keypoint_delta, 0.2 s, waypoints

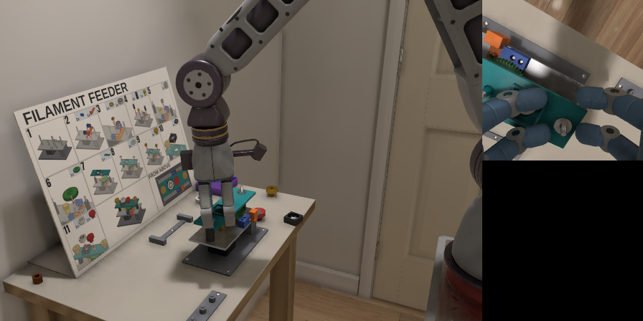R -41 404 721, 7 100 0, 7 -1 -100, 24, tips 18 -20 131, 18 20 131, -18 20 130, -18 -20 130. Base. Camera 495, 0 37 93, 100 1 0

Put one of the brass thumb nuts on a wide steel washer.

R500488500500500496500500504t500500500i500500500m500499500r500500500 B500500500
